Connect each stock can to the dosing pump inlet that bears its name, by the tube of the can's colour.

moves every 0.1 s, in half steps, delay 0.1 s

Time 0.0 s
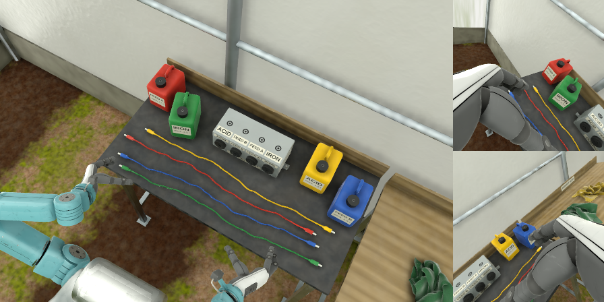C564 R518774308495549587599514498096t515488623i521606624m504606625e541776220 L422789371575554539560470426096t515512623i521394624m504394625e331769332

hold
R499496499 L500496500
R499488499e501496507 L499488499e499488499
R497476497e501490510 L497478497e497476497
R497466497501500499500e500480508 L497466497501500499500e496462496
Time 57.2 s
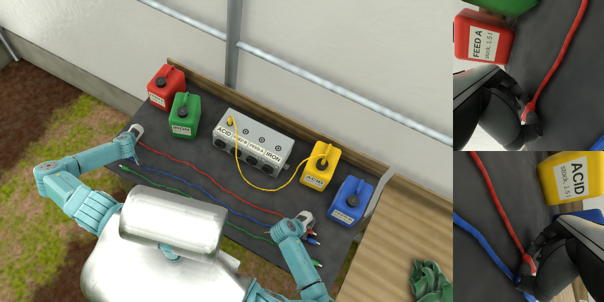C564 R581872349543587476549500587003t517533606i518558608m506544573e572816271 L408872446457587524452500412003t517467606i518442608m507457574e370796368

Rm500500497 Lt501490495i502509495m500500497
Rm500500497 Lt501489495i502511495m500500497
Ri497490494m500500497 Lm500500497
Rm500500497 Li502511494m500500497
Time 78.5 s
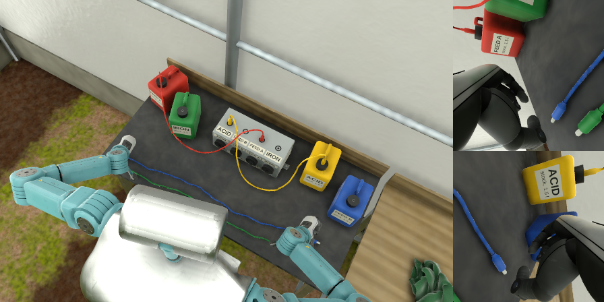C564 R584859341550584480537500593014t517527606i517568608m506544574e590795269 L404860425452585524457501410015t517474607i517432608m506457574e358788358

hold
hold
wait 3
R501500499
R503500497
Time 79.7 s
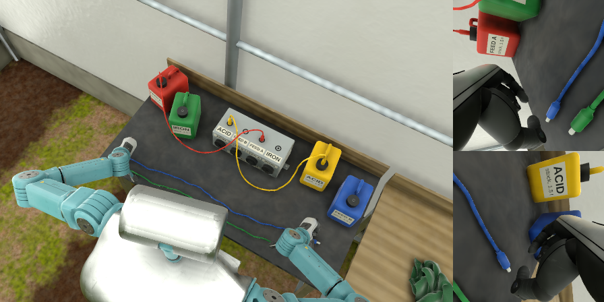C564 R584861340551584480537500593014t517527606i517568608m506544574e589796269 L404861425452584524456500410015t517474607i517432608m506457574e359790358

R499528499502498506500 L496528496497500497500
R501534499502500506500 L497532497496500496500
R500534500502500506500 L500532497498500494500
R499530501 L500530500499500496500
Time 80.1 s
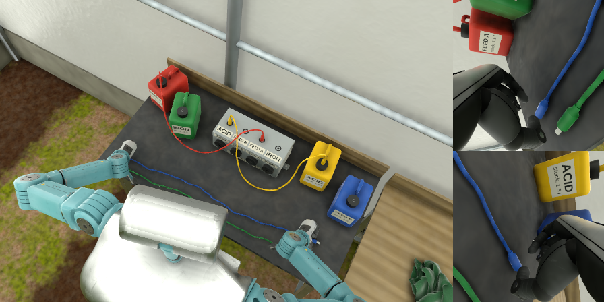C564 R584867340548586481537500593014t517527606i517568608m506544574e588797269 L404867424454586522456499410015t517474607i517432608m506457574e359792356

R500524500 L499524499
R500518500501500501500 L500518500
R500514500 L500514500
R500510500 L500510500
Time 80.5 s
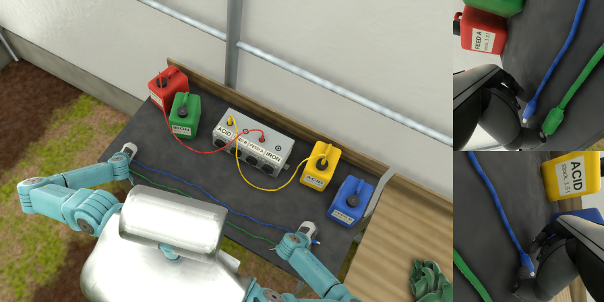C564 R584872341547587482536500593014t517527606i517568608m506544574e587799269 L404872424455586522456500410015t517474607i517432608m506457574e361796355

hold
hold
hold
hold
Lt501500499
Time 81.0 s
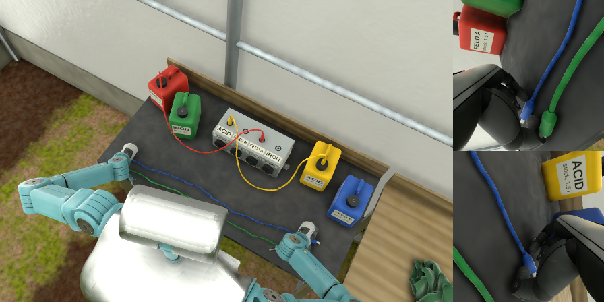C564 R584872341547587482537500593014t517527606i517567608m506544574e587800269 L404872424455587522456500410015t516474607i517432608m506457574e361796354

hold
hold
Lt501500500
Li500501500
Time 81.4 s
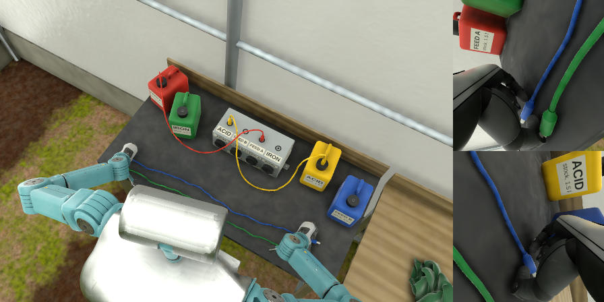C564 R584872341547587482537499593014t517527606i517567608m506544574e587800269 L404872424455587522456500410015t517474606i517432607m506457574e361796354

Ri499500500 Lt501500501
hold
hold
Rt500499500 Lt501500500i500500501
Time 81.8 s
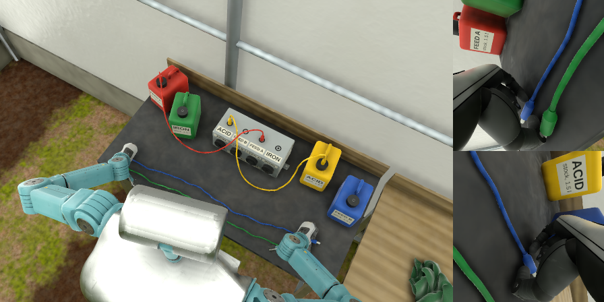C564 R584872341547587482537500593014t517527606i517568607m506544574e587800269 L404872424455587522456500410014t517474606i517433607m506457574e361796354

Rt500502500i500498500 Lt501497500i500503501
Rt500505500i500495500 Lt501495500i501505500
hold
Ri501495500 L499504499i501505500
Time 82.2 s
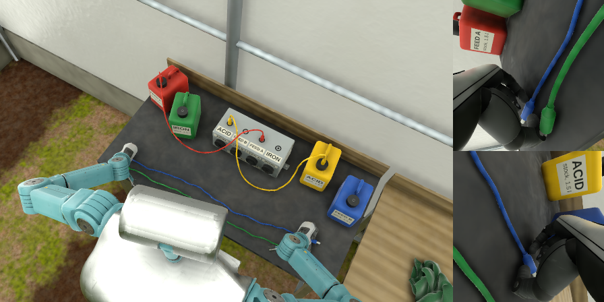C564 R584872341547587482537500593010t517529606i517565607m506544574e587800269 L404872424455587522456500410010t518471607i518436608m506457574e361796354

Ri501495500 Lt500498500i500505500
Lt500498500i500505500
Rt500502500i500496501 Lt500498500i500505500
Rt500503500i500496501 Lt500497500i500505501
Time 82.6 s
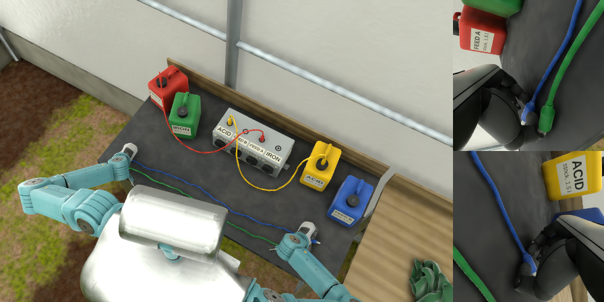C564 R584872341547587482537500593005t517532606i518560607m506544574e587800269 L404872424455587522456500410005t517468607i518441607m506457574e361796354

Ri500496501 Lt500499499i500501499
Rt501501499i500499499 Lt501495497i501504497m500500498
Rt501505497i501495497m500500497 Lt502491495i502508495m500500497
Rt502509494i502491494 Lt502490495i502509495
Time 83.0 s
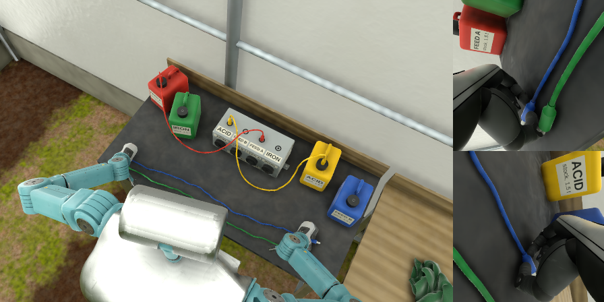C564 R584872341547587482537500593003t517533607i518558608m506544574e587800269 L404872424455587522456500410003t517467606i518442607m507456573e361796354

Rt502510495m500500497 Lt502489495i502511495m500500497
Rt501511495i502489495m500500497 Lm500500497
Rm500500497 Lt501490495m500500497
Rm500500497 Lm500500497
